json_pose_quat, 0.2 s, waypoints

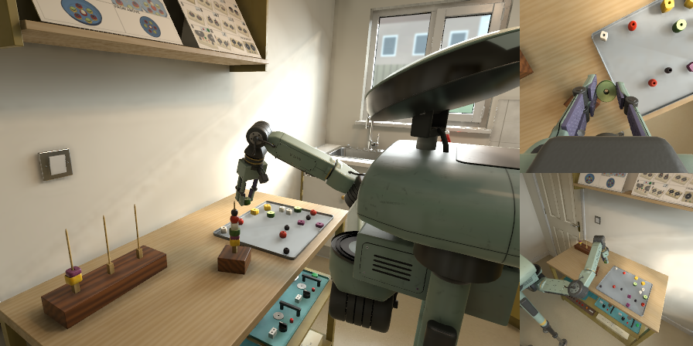R 700 -297 205, 31 -14 -94, -43 -90 0, 31. Base. Camera 128 550 574, 50 -82 -27, -85 -52 1
{"arm": {"position": [0.700, -0.297, 0.205], "rotation": [0.037, 0.961, -0.217, 0.167], "gripper": 0.031}, "base": [0.000, 0.000, 0.000]}

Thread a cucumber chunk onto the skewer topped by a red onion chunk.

{"arm": {"position": [0.724, -0.253, 0.227], "rotation": [0.034, 0.965, -0.196, 0.169], "gripper": 0.028}}
